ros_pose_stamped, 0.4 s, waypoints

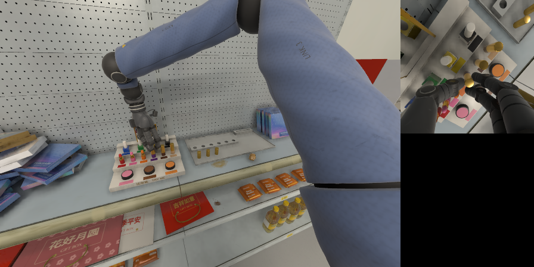R 711 29 98, -6 -9 -99, -81 -58 11, 6, tips 0 -16 177, 15 18 179, -15 6 175. Base. Head -18 28. Camera 143 -31 451, 84 -27 -47, -31 -95 0
pose: {position: {x: 0.7112, y: 0.0292, z: 0.0981}, orientation: {x: 0.889, y: -0.455, z: -0.008, w: 0.056}}
gripper: {position: 0.0056}
thumb: {thumb_x: 0.0000, thumb_y: -0.0161, thumb_z: 0.1766}
index: {index_x: 0.0152, index_y: 0.0183, index_z: 0.1791}
middle: {middle_x: -0.0152, middle_y: 0.0058, middle_z: 0.1747}
base: {forward: 0.0000, left: 0.0000, turn_left: 0.000}
head: {pan: -0.316, tilt: 0.487}

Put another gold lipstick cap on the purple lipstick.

pose: {position: {x: 0.7105, y: 0.0281, z: 0.1160}, orientation: {x: 0.888, y: -0.455, z: -0.008, w: 0.056}}
gripper: {position: 0.0199}
thumb: {thumb_x: 0.0000, thumb_y: -0.0249, thumb_z: 0.1766}
index: {index_x: 0.0152, index_y: 0.0247, index_z: 0.1780}
middle: {middle_x: -0.0152, middle_y: 0.0184, middle_z: 0.1768}
base: {forward: 0.0000, left: 0.0002, turn_left: 0.000}
